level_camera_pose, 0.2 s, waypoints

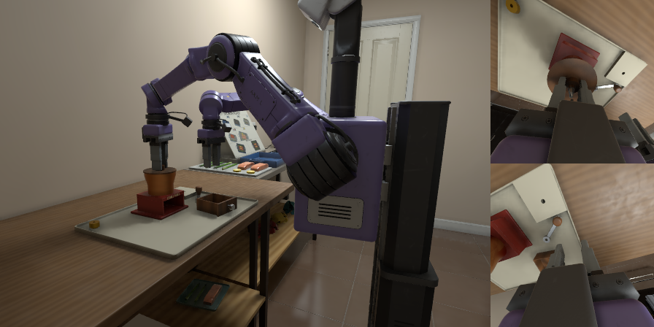R -118 197 1055, 0 100 0, 60 0 80, 35. L -257 173 891, 0 100 0, 21 0 98, 27. Base. Camera 324, 0 18 98, 100 -1 0
R470549514500600500560500580035 L436543473500600500521500598027 B500500500

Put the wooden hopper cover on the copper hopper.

L436544473500600500521500598045
